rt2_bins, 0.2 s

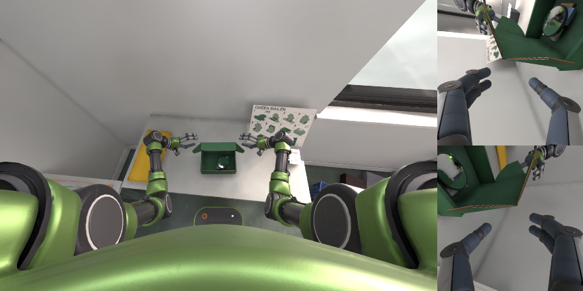R 542 -153 225, 32 91 -28, 8 27 96, 64, tips 0 -41 146, 12 40 147, -12 40 147. L 544 152 225, 31 -91 -28, -8 27 -96, 64, tips 0 41 145, 12 -40 147, -12 -40 147. Base. Head 0 62. Camera 98 0 1007, 47 0 -88, 0 -100 0

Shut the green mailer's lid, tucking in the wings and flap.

0 109 142 126 115 149 120 126 128 128 128 128 128 128 128 128 128 108 114 126 143 147 138 125 128 128 128 128 128 128 128 128 128 128 128 128 128 128
